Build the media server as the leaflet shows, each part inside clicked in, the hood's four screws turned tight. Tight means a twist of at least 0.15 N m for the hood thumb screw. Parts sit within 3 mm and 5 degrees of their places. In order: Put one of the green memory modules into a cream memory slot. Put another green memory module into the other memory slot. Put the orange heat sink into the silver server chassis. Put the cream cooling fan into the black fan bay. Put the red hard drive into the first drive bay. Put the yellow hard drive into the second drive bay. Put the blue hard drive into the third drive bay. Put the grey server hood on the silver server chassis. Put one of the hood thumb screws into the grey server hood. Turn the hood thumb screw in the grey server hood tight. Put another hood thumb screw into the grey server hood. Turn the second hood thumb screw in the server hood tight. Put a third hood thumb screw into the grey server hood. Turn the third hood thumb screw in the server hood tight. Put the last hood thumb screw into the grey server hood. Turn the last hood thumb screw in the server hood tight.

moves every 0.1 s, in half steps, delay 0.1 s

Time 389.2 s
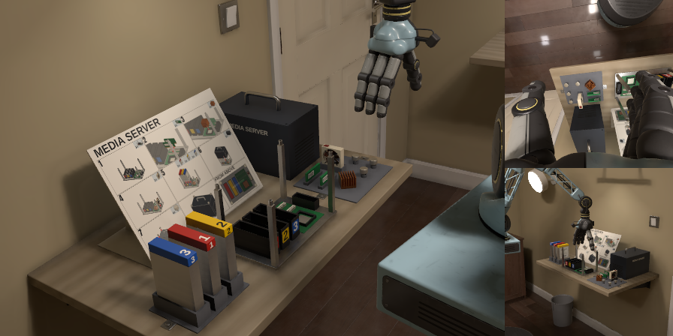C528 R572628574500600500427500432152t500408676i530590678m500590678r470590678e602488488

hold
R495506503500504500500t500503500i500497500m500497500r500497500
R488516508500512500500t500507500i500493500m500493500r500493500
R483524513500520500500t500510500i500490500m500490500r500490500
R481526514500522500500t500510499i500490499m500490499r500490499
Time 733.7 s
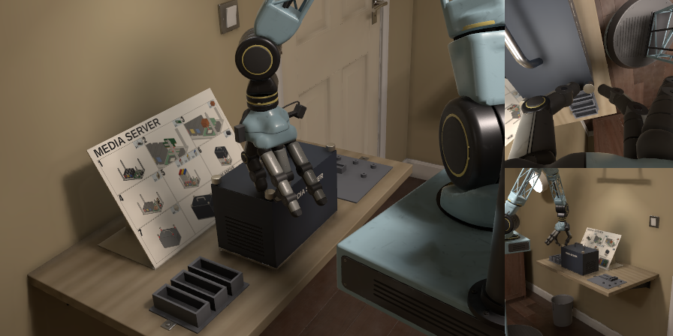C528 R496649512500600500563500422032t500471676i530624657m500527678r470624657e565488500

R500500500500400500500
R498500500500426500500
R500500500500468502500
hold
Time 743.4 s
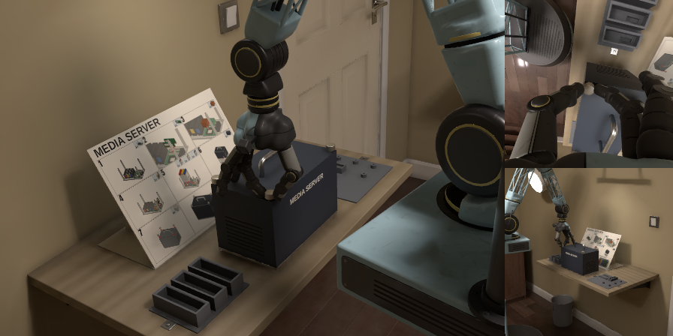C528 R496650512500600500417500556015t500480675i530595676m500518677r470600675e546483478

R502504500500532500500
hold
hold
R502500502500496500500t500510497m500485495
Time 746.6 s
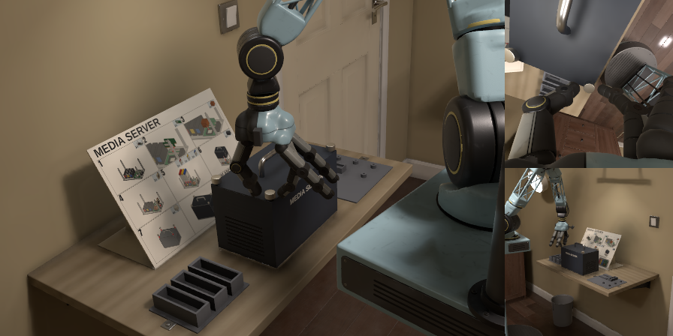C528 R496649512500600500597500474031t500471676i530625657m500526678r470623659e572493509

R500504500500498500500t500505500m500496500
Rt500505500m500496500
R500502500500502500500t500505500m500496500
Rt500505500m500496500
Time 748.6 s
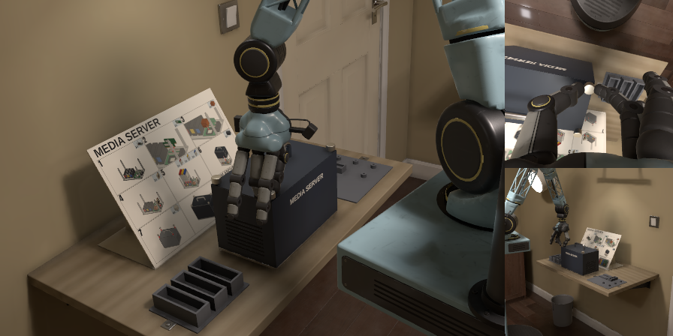C528 R496650512500600500445500416015t500480675i530600674m500519677r470603673e556485489

R500504500500596500500i500496502r500495502
R500504500500596498500
R500504500500596498500i500497501r500495502
R500504500500596500500r500495502
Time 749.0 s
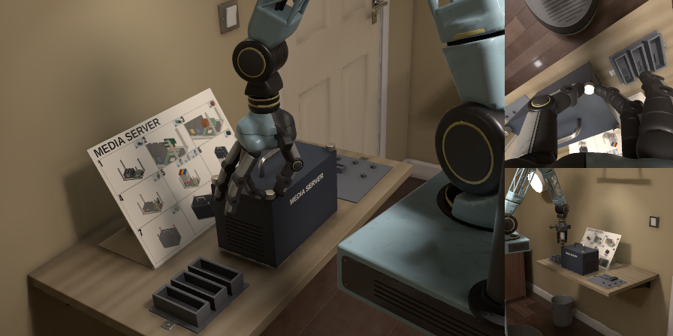C528 R496650512500600500406500467015t500480675i530596676m500519677r470599674e551483483

R500504500500596500500
R500504502498596498500
R500504502498596498500
R500504502500584500500
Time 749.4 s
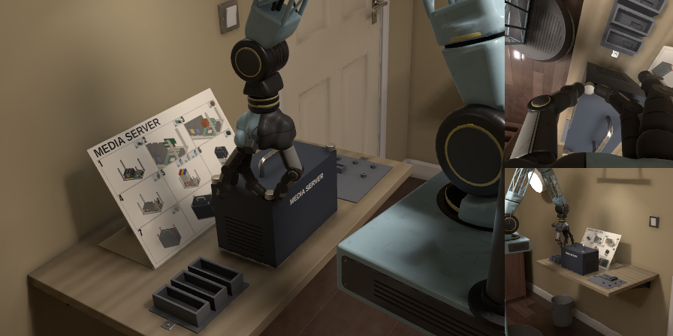C528 R496650512500600500412500547015t500480675i530594676m500519677r470595676e546483478

R502504502502548500500
hold
hold
R500500502t500513495m500480492
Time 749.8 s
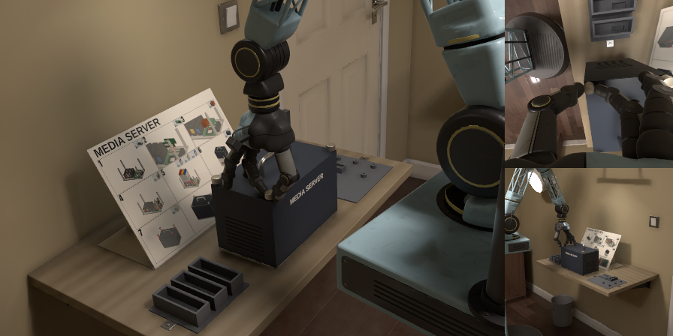C528 R496650512500600500430499572015t500480675i530594676m500519677r470594676e544482475

R500498502498496500500t500506498m500491497
R502496502500490500500t500500499m500499500
R502494502500480500500t500499500m500501500
R500496500500450500500
R500498500500420500500t500499500m500501500
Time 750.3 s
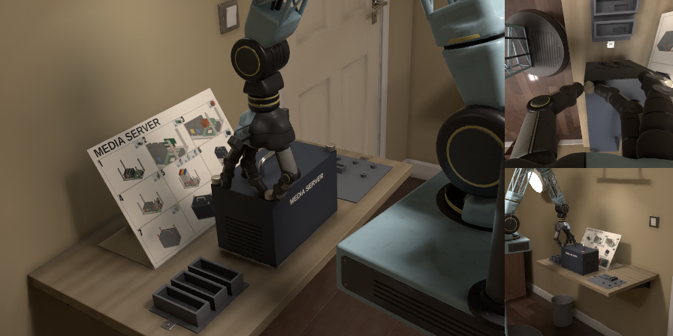C528 R496649512500600500427500568018t500478676i530594676m500520678r470594676e545482475

R500500500500406500500t500498500m500502500
R500500500500404500500t500494500i500506497m500506500r500506497
R500500500500406500500t500493500i500516491r500518491
R500500500500406500500t500495500i500520489m500504500r500520489
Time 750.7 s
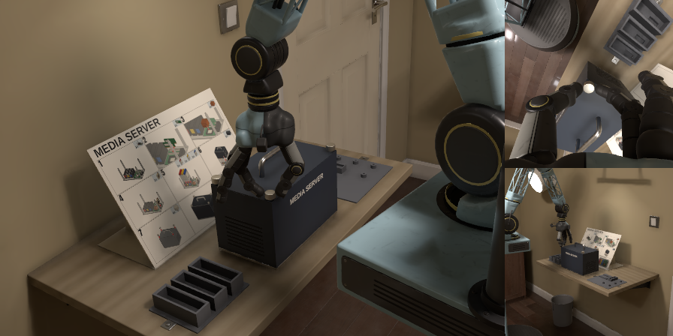C528 R496649512500600500400500507023t500476676i530595676m500522678r470595676e549482479

R500500500500406500500i500520488r500519488
R500500500500406500500i500515489r500512490
R500500500500404500500i500510492r500510492e525508534
R500500500498402500500
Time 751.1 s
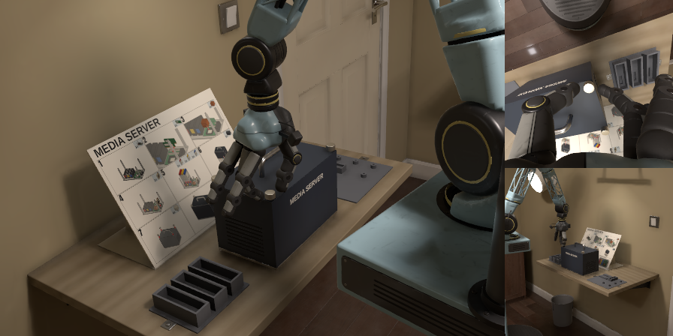C528 R496649512500600500421500439031t500471676i530618663m500526678r470618663e553483484

R502500502498402502500i500503497r500504497
R500502500500402502500i500501499r500501499
R500500498500400502500
R500500500500400500500
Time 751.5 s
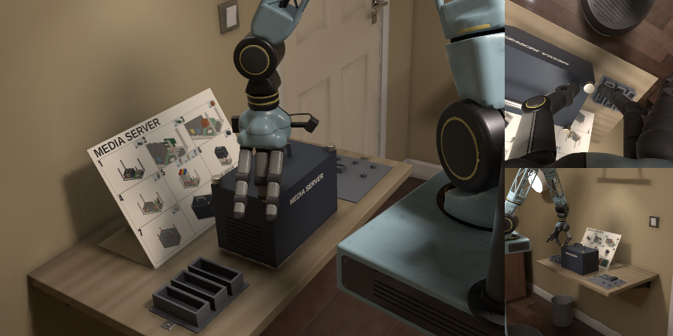C528 R496649512500600500484500401031t500471676i530624658m500526678r470624657e559485492

R500500500500402500500r500502498
R498500500500402502500r500503497
R500500500500402502500
R502500500500402502500
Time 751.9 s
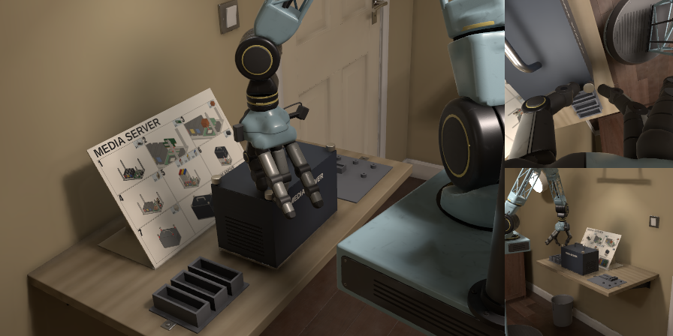C528 R496649512500600500548500412031t500471676i530625657m500526678r470622659e565488500

R500500500500426500500
R500500500502468500500
hold
R500500498500502500500
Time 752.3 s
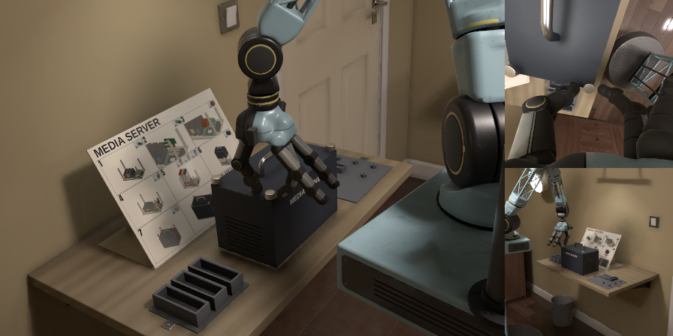C528 R496649512500600500590500457031t500471676i530625657m500526678r470622659e570491506

Rr500503497
R500502500500500500500t500504500m500497500
R500506498500498500500t500505500m500496500
R500506500m500496500r500503497
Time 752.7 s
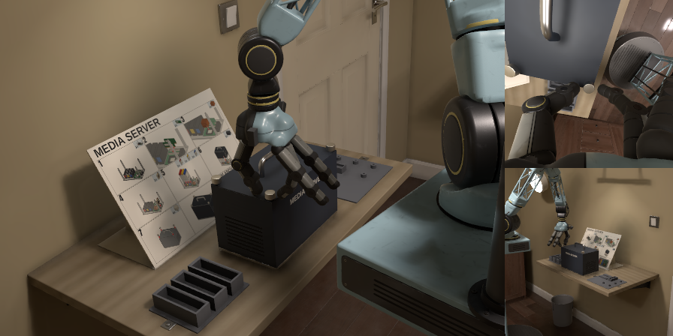C528 R496649512500600500590500457031t500472676i530625657m500526678r470622660e570491506

R500504502t500505500m500496500
Rt500505500m500496500
Rt500505500m500496500
Rt500500501m500496500
